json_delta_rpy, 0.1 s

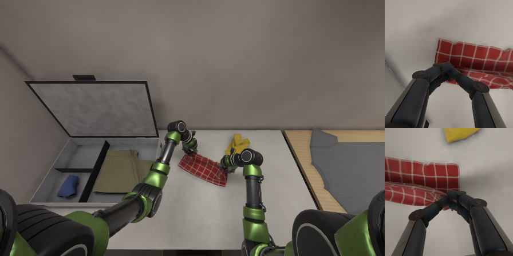R 434 -190 104, 10 0 -100, -24 -97 -2, 0, tips 0 -7 146, 12 5 147, -12 5 147. L 548 16 98, 7 1 -100, -41 -91 -3, 0, tips 0 6 146, 12 -3 147, -12 -4 147. Base. Head 0 52. Camera 109 -1 905, 61 0 -79, 0 -100 0

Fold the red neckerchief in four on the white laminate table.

{"right": {"position": {"x": 0.0, "y": -0.1, "z": 10.5}}, "left": {"position": {"x": 0.0, "y": 0.9, "z": 10.4}}}
